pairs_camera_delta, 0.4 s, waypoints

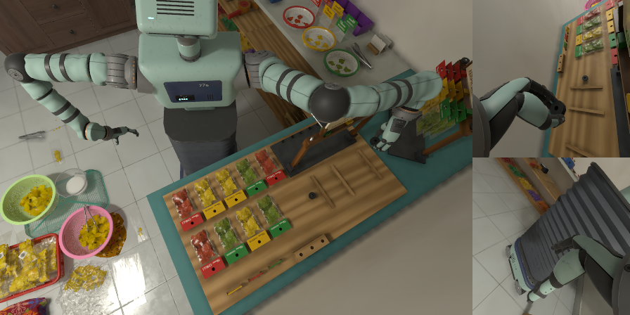R -540 -94 1153, -4 42 91, 82 -50 27, 81, tips 13 -10 103, 18 89 104, 3 90 105. L 468 -54 780, 3 28 96, 26 -93 26, 22, tips 13 -20 104, 18 -55 105, 3 -52 105. Base. Camera 1749, 4 -41 -91

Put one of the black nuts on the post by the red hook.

L: position x=+47 y=-62 z=-6 rotation rx=-2.1 ry=-9.1 rz=-24.1 grip=-15 thumb thumb_x=+1 thumb_y=-9 thumb_z=-2 index index_x=-1 index_y=+6 index_z=-2 middle middle_x=+0 middle_y=+2 middle_z=-1 | base forward=+0 left=+0 turn_left=+0.0
